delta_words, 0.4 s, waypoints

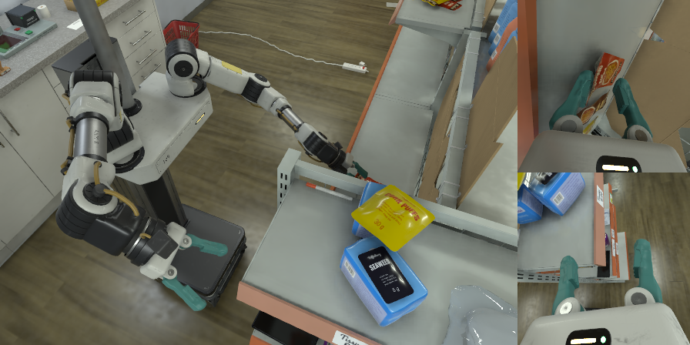R -93 500 216, 77 59 -24, -30 1 -95, 72. L 303 932 741, 77 58 -25, 55 -81 -18, 26. Camera 961, -3 77 64, 100 4 0

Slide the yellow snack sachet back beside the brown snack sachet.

R right 0 tipaway 0 L left 11 away 6 tipaway 5 tipleft 15
